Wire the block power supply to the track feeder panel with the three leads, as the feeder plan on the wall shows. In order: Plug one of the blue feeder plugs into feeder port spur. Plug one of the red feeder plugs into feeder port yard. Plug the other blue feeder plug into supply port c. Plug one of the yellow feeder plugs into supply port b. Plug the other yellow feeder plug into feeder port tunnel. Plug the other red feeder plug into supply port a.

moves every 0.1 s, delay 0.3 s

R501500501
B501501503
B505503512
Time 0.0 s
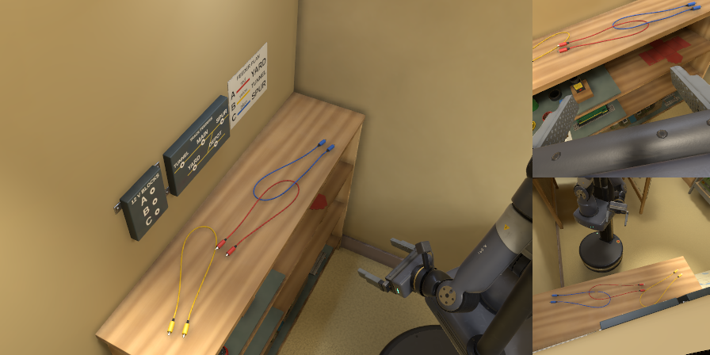C546 R566764441444541572574487566110e633666419

B510507524
B514511536
B518514546
B521517556
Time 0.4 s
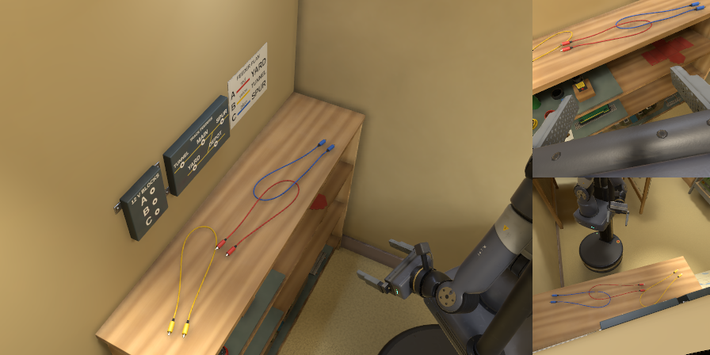C546 R564764439442541571573487568110e632666419

B524520563
B526521569
B529523575
B529524575
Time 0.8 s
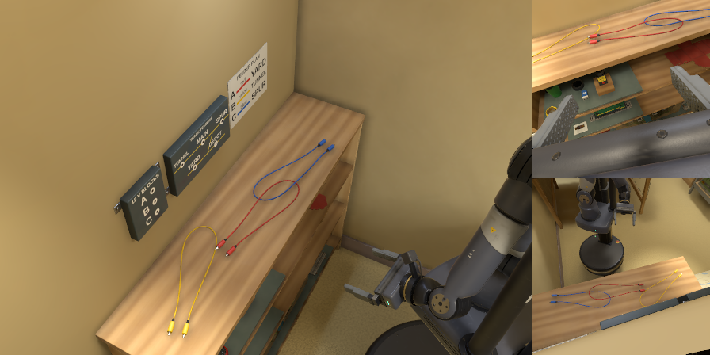C546 R553764430432541561562487578110e624666420

B529524576
B528523575
B526522571
B525520565
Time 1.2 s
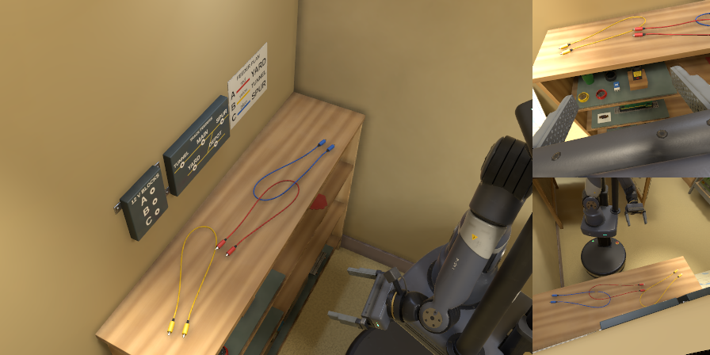C546 R539764413420541544542487590110e610666420

B522518558
R501499501 B519515550
B515512539
B511508528
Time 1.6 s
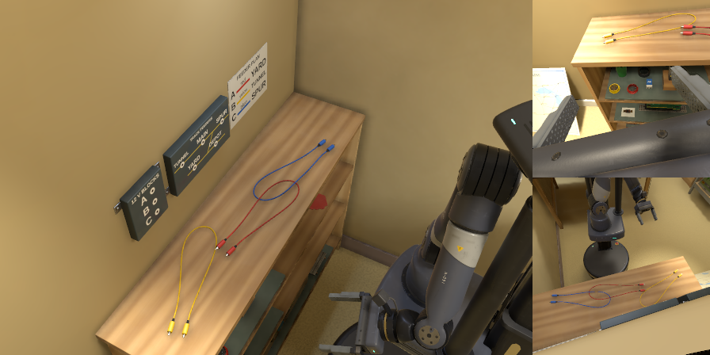C546 R530764395413541526523486596110e598666416

B506504516
hold
hold
hold
